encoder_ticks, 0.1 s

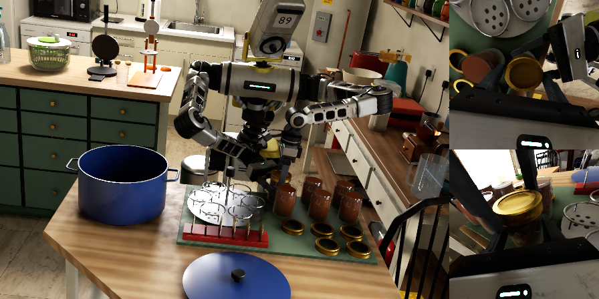R joints 75 5 -131 118 -25 -86 -63, 358 93 59, 79 57 -22, 59 -81 0, 67. L joints 102 36 -109 121 -87 71 -9, 358 93 108, 2 -8 -100, -100 3 -2, 81. Torso joints 447. Base. Camera 1859 -167 817, -92 4 -39, -1 99 12
2897,2106,552,3385,1760,1071,1332,67,3213,2460,812,3419,1053,2853,1944,81,447,0,0,2048

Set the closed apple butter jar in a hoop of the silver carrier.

2897,2107,552,3385,1759,1073,1334,61,3206,2479,817,3431,1039,2835,2117,81,447,0,0,2048
